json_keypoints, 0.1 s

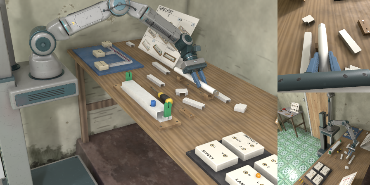R 663 -410 904, -2 -73 -69, -100 3 -1, 25. Base. Camera -259 -1450 1528, 44 78 -44, 87 -49 1
{"arm": {"points": [665.3, -322.9, 986.6, 685.7, -410.9, 904.5, 641.2, -409.7, 904.2]}, "base": [0.0, 0.0, 0.000]}

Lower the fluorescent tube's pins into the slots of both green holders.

{"arm": {"points": [632.8, -324.3, 1007.6, 648.2, -412.1, 925.3, 613.5, -411.1, 925.1]}}
